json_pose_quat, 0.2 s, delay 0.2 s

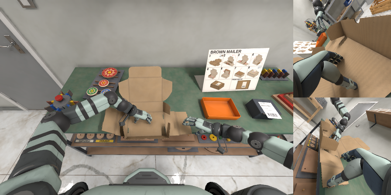R 376 -243 868, 20 36 -91, 51 76 41, 78, tips 12 -6 105, 17 85 106, 3 85 105, -10 85 102. L 440 25 813, 0 -3 -100, 1 100 -3, 78, tips 12 7 104, 18 -84 105, 3 -84 105, -11 -85 102. Base. Head 0 52. Camera 124 -2 1469, 62 0 -79, 0 -100 0
{"right": {"position": [0.376, -0.243, 0.868], "rotation": [0.047, 0.280, 0.936, 0.206], "gripper": 0.078, "thumb": [0.012, -0.006, 0.105], "index": [0.017, 0.085, 0.106], "middle": [0.003, 0.085, 0.105], "ring": [-0.010, 0.085, 0.102]}, "left": {"position": [0.440, 0.025, 0.813], "rotation": [0.000, 0.005, 1.000, -0.013], "gripper": 0.078, "thumb": [0.012, 0.007, 0.104], "index": [0.018, -0.084, 0.105], "middle": [0.003, -0.084, 0.105], "ring": [-0.011, -0.085, 0.102]}, "base": [0.000, 0.000, 0.000], "head": [0.001, 0.909]}

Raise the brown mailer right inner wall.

{"right": {"position": [0.330, -0.242, 0.840], "rotation": [0.057, 0.186, 0.928, 0.318], "index": [0.018, 0.084, 0.106]}, "left": {"position": [0.439, 0.029, 0.799], "rotation": [-0.006, 0.000, 1.000, -0.009], "gripper": 0.063, "thumb": [0.015, -0.007, 0.106], "middle": [0.001, -0.077, 0.106], "ring": [-0.010, -0.085, 0.102]}, "head": [0.002, 0.907]}
